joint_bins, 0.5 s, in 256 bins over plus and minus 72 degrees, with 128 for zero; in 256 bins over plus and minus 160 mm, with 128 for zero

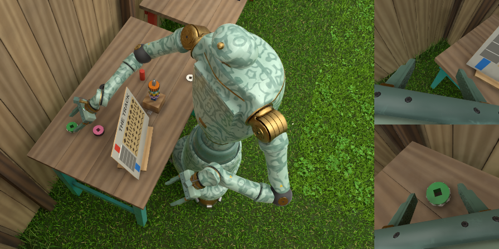R joints 40 40 -47 73 24 -44 -115, 643 -378 774, 75 -13 -65, -17 -98 0, 80. L joints 6 44 -28 135 30 -71 -126, 444 199 884, 75 -23 -62, -31 -95 -1, 80. Torso joints 317. Base. Camera 682 478 2171, -32 -35 -88, -84 54 9

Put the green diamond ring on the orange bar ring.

129 126 127 124 126 130 128 184 128 128 128 128 128 128 128 187 128 128 128 128
